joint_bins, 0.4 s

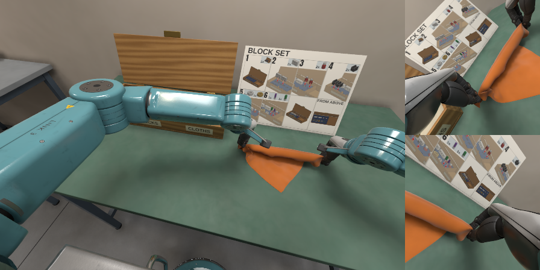R joints 77 63 -85 114 -140 72 -101, 517 -316 41, 0 0 -100, 95 -31 0, 0, tips 13 47 124, 22 50 125, 3 46 124. L joints 89 11 -93 93 49 -70 69, 518 -46 62, -4 1 -100, -94 34 4, 0, tips 12 -49 123, 21 -43 123, 2 -53 126. Torso joints 297. Base. Head 12 48. Camera 149 17 491, 66 14 -74, 21 -98 0

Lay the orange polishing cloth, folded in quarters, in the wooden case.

124 128 126 125 124 123 129 90 127 100 133 128 151 130 128 144 130 128 128 128 128 128 128 128 0 128 128 128 128 128 128 128 128 128 128 128 128 128 128 128
